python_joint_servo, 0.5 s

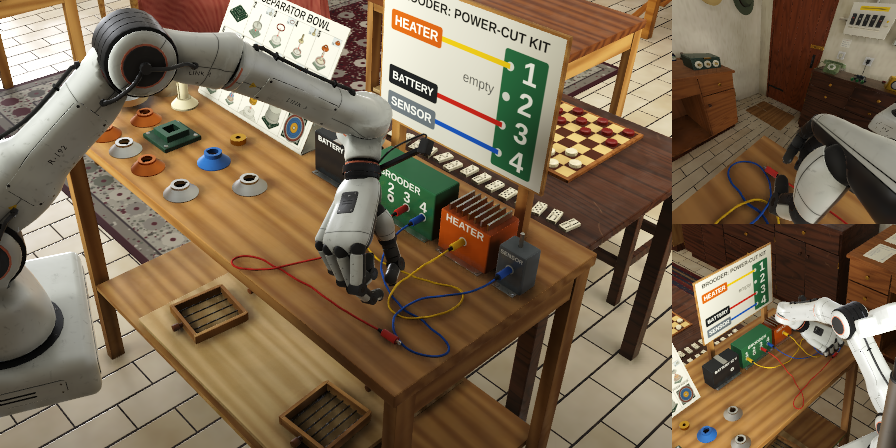R joints -7 42 82 -69 100 139, 656 -112 73, 25 -34 -91, -78 -62 1, 11, tips 24 44 154, 25 90 157, 9 62 105, -14 57 94, -30 56 85. Torso joints 506. Base. Camera 235 -1037 951, 27 76 -59, 94 -34 0
arm.servo_j([-0.114, 0.724, 1.434, -1.198, 1.754, 2.428])
arm.gripper.move(0.011)
arm.move_thumb(0.024, 0.044, 0.154)
arm.move_index(0.025, 0.090, 0.157)
arm.move_middle(0.009, 0.062, 0.105)
arm.move_ring(-0.014, 0.057, 0.094)
arm.move_little(-0.030, 0.056, 0.085)
torso.move(0.506)
base.move(0.000, 0.000, 0.000)

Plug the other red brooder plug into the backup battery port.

arm.servo_j([-0.072, 0.832, 1.327, -1.141, 1.830, 2.478])
arm.gripper.move(0.010)
arm.move_index(0.025, 0.089, 0.157)
arm.move_middle(0.009, 0.061, 0.105)
arm.move_ring(-0.014, 0.057, 0.093)
arm.move_little(-0.030, 0.056, 0.084)
